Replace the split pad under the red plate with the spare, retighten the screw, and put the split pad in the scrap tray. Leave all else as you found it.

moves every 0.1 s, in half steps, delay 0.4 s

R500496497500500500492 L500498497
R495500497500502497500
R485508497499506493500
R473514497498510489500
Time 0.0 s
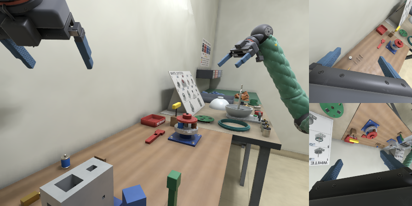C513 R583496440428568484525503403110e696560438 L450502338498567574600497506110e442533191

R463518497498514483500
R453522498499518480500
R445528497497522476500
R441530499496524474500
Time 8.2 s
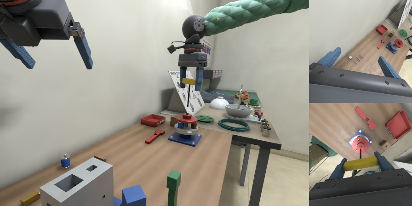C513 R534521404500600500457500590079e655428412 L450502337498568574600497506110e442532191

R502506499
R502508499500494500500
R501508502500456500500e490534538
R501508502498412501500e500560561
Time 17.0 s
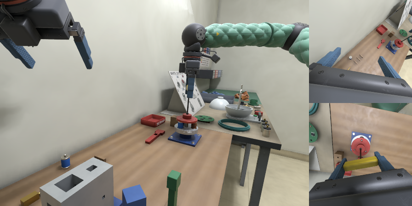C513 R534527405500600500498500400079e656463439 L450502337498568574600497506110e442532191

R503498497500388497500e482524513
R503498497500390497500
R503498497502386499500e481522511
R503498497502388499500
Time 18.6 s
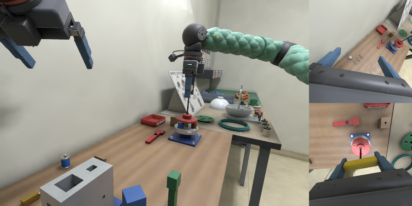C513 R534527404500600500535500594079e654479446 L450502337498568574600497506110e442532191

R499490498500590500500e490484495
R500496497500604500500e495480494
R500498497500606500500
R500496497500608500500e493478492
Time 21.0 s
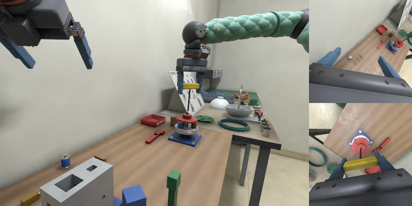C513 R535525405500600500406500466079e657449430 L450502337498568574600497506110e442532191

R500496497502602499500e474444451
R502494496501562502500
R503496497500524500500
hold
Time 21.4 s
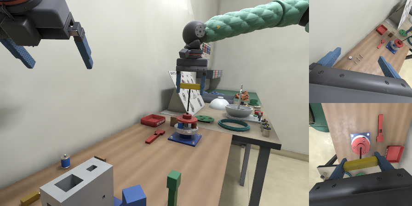C513 R535525405500600499410500544079e657438422 L450502337498568574600497506110e442532191

R501498502500500500500
hold
hold
R502498496
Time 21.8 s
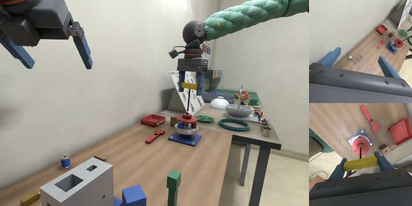C513 R535525404500600500441500581079e655430414 L450502337498567574600497506110e442532191

R500502497
R502510499
R503514500500492500500
R503508500500454500500
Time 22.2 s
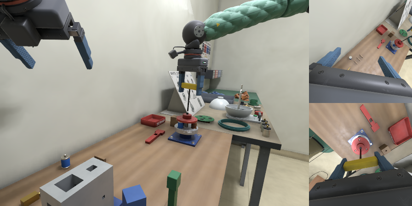C513 R535525405500600500441500581079e655430414 L450502337498568574600497506110e442532191

R502502499500414500500e493554553
R503500500500396500500
R503500500498390501500
R503500500498390501500e494562551
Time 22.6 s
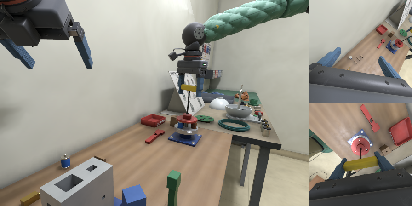C513 R534527404500600500439500580079e655431415 L449502337498567574600497506110e442532191

R502500499500390500500
R502500499500388500500e486552539
R502500499500388500500
R502500499500390500500e485546532
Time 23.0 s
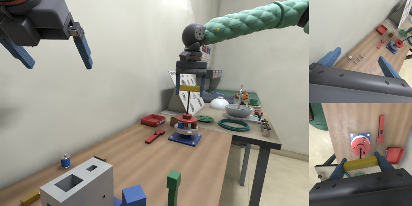C513 R534527405500600500402500521079e656442425 L449502337498568574600497506110e442532191

R502500499500388500500
R502500499500388500500e483540526
R503500497500390500500
R503500497502390499500e481534521
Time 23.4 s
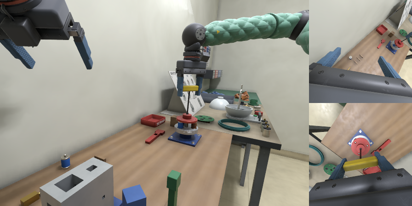C513 R534527405499600500418499443079e657453433 L450502337498568574600497506110e442532191

R503500497502388499500
R502500499500390497500
R502500499500390497500e480528517
R503500497502390499500
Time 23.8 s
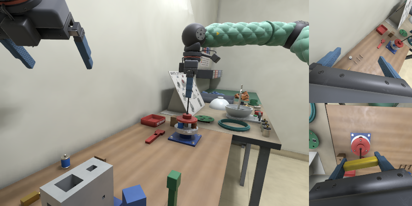C513 R534527405499600500485499401079e657461438 L450502337498568574600497506110e442532191

R503500497500388500500
R503500497500388500500e482524513
R503500497500390497500
R503500497502390499500e481524511
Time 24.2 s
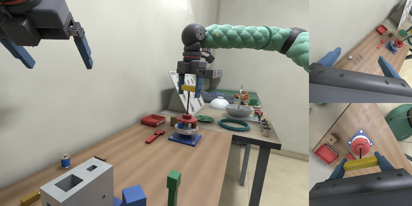C513 R534527405500600500562500422079e655467441 L450502337498568574600497506110e442532191

R503500497502388499500
R503500497502388499500e482522510
R503500497500388497500
R503500497502390499500e484522512
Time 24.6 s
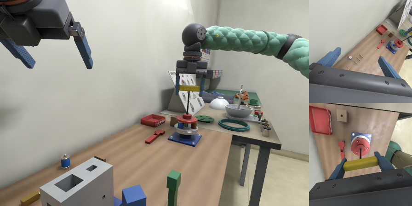C513 R534527405500600500600500493079e655472444 L450502337498568574600497506110e442532191

R504498499500396500500
R503490500499434498500
R502480499502484499500
R502480496503542497500
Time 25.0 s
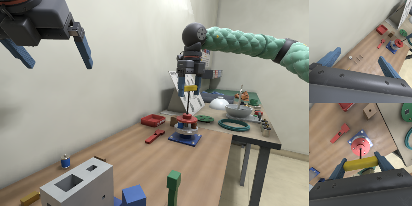C513 R534527404500600500573500568079e654477445 L450502337498568574600497506110e442532191

R502488496502586499500e488484495
R500496497500606500500e490486495
R499498498500610500500
R499496498500608500500e492476491
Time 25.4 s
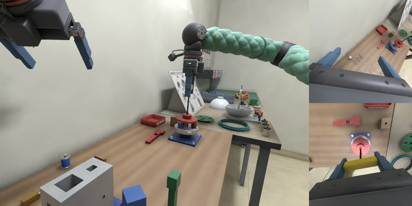C513 R534526405500600500534500594079e654479446 L450502338498568574600497506110e442532191

R502496499501608502500
R502496499501608502500e493480492
R500496497500608500500
R500498497500610500500e489476491
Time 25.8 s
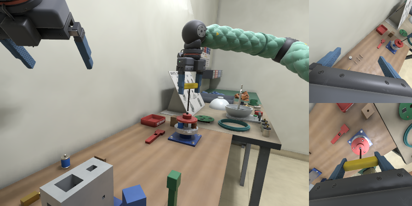C513 R534525405501600500587499549079e654475445 L450502337498568574600497506110e442532191

R502496499500608500500
R502496499500608500500e494476490
R502496499500608500500
R502498499501610502500e493470485
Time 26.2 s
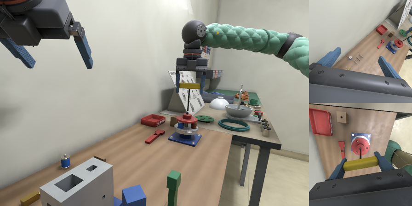C513 R534525405501600500595499470079e655470442 L450502337498568574600497506110e442532191

R503496497501610502500
R502496496500610500500e491468484
R503496497500610500500
R502496499500610500500e487464479
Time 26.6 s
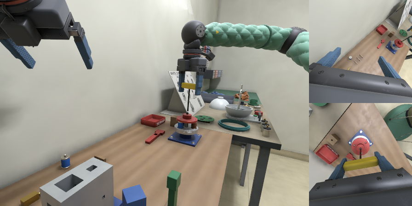C513 R534525405500600499544499410079e656465440 L450502337498568574600497506110e442532191

R502496499500608500500
R500496497500608500500e486458475
R502496496502610499500
R503496497502610499500e484454469
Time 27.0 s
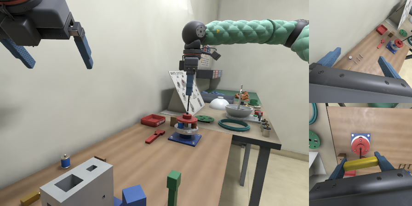C513 R534525405500600499465499406079e657458436 L450502337498568574600497506110e442532191

R503496497500610500500
R502498496500608500500
R500496497500610500500e476442457
R500496497500610500500
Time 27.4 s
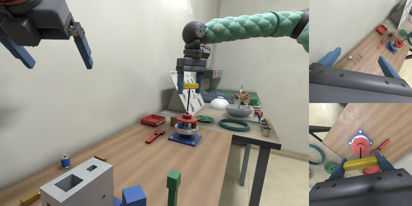C513 R534525405500600500408500461079e657449430 L450502337498568574600497506110e442532191

R502496499500600500500e475446453
R503496497500564500500
R502496499500524500500
hold
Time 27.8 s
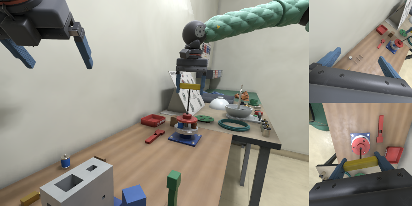C513 R535525405500600500409500541079e656437421 L450502337498568574600497506110e442532191

hold
hold
hold
R502506496500502500500
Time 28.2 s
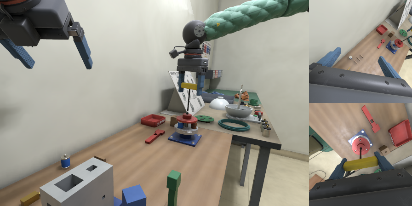C513 R534525404500600500438500579079e655430414 L449502337498567574600497506110e442532191

R502514496502494499500
R502512499503454500500e486530533
R502504499500412500500e495556555
R503500500497394500500
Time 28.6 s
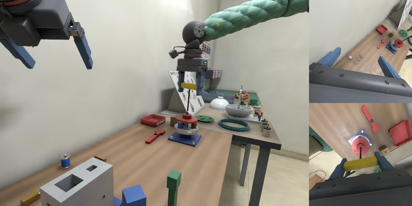C513 R534525405500600500438500579079e655430414 L450502337498568574600497506110e442532191

R503500500497388500500e496566556
R502500499498388501500
R502500499500386500500e490558546
R502500499500386500500
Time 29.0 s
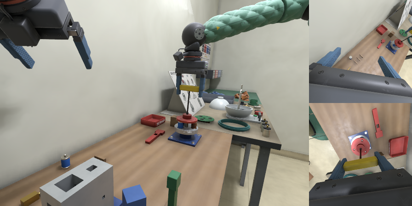C513 R534527404500600501412500547079e655435419 L449502337498567574600497506110e442532191

R502500499498386501500
R502500499498388501500e486548533
R502500499500386500500
R502500499500388500500e484540527
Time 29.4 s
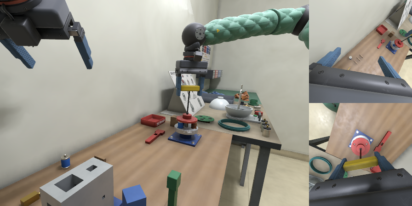C513 R534527405500600500406500467079e657447429 L450502337498568574600497506110e442532191

R500500497500386500500
R500500497500388500500e481536521
R502500496500390500500
R503500497500388500500e482534519
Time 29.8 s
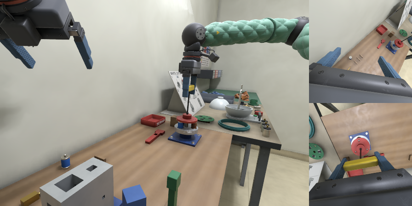C513 R534527405500600500461500408079e657457435 L450502337498568574600497506110e442532191

R503500497499388498500
R503500497499388498500e482528516
R503500497499388498500
R503500497499388498500e481526514
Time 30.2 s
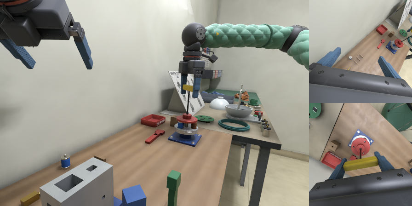C513 R534527405500600500542500409079e656464439 L450502337498568574600497506110e442532191

R503500497502388499500
R503500497502388499500e482524513
R503500497500386497500
R503500497500388497500e482520510
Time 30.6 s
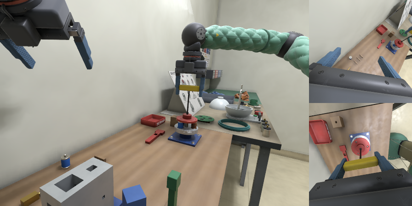C513 R534527405500600500595500469079e655470442 L450502337498568574600497506110e442532191

R503500497500388500500
R504500499500388500500e484522509
R503498497500394497500
R503488497500434497500
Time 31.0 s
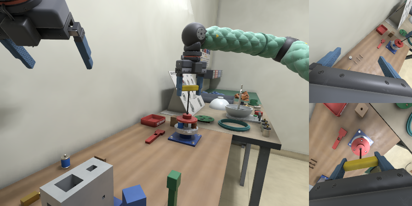C513 R534527404500600500587500549079e654475445 L450502337498568574600497506110e442532191

R503480497502482499500
R503480497500542500500e490492498
R500490497500586500500e489488496
R499498498500606500500e489482494
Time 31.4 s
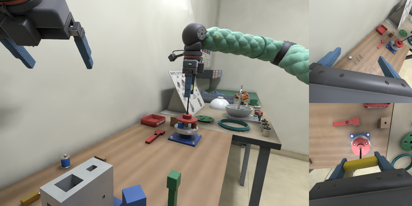C513 R534527404500600500528500596079e654479446 L450502337498568574600497506110e442532191

R499498498500608500500
R500496497500606500500e493478492
R500494497500608500500
R500496497500610500500e491480492
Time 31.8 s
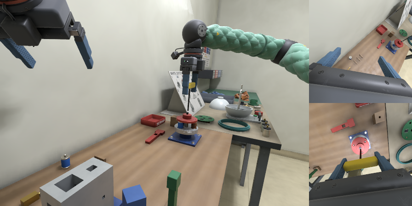C513 R534525404500600500563500578079e654477446 L450502337498568574600497506110e442532191

R502496499500610500500
R502498499500608500500e495478491
R502496499501608502500
R502498499500608500500e492474488
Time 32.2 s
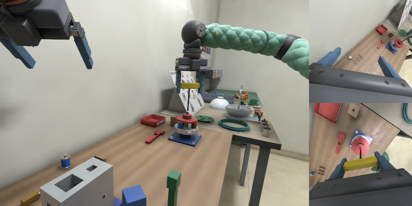C513 R534525405501600500600499509079e654472444 L450502337498568574600497506110e442532191

R502496499500608500500
R502496499502608499500e491472487
R502496496502610499500
R500496497500612500500e491468484
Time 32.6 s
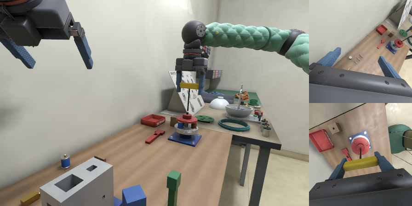C513 R534525405500600499575500433079e655467441 L450502337498568574600497506110e442532191

R502496499501612502500
R503498497501608502500e490466482
R503496497500608500500
R502496499500608500500e486458475
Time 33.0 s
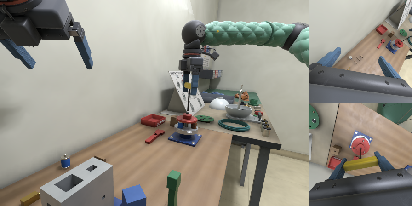C513 R534525405500600499503499400079e656462438 L450502337498568574600497506110e442532191

R502496499502608499500
R502496496500610500500e484452469
R502496496500608500500
R503498497500612500500e481448463
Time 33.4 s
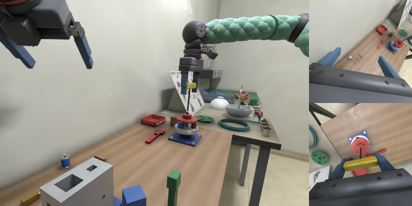C513 R534525405499600499430499429079e657454434 L450502337498568574600497506110e442532191

R503496497500608500500
R500496497500608500500e475444453
R500496497500604500500
R502496499500564500500
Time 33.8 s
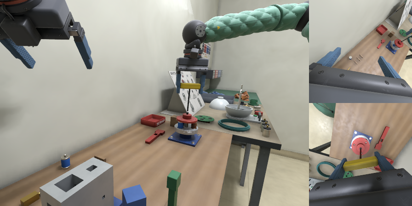C513 R534525405500600500400500503079e657444426 L450502337498568574600497506110e442532191

R502496499502522499500
hold
R502498499500500500500
hold
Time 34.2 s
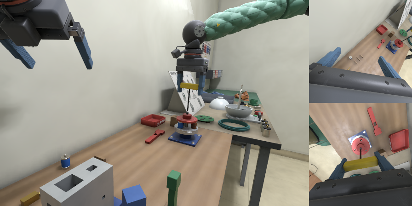C513 R535525404500600500429500571079e656432416 L450502337498568574600497506110e442532191

R504506499
R503514500498490501500
R503510500498452501500e490540540
R503502500500412500500e493560556
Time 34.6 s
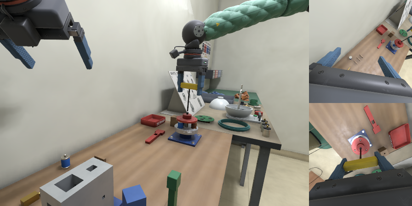C513 R534525404500600500432500574079e655429414 L449502337498568574600497506110e442532191

R503500500500394500500
R503500500498388501500
R503500500500388500500e489560549
R502500499500386500500
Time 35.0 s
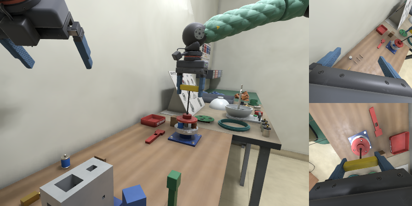C513 R534527405500600500417500556079e655433417 L449502337498567574600497506110e442532191

R502500499500388500500
R502500499500388500500e483546533
R502500499500386500500
R503500500500390497500e481540527
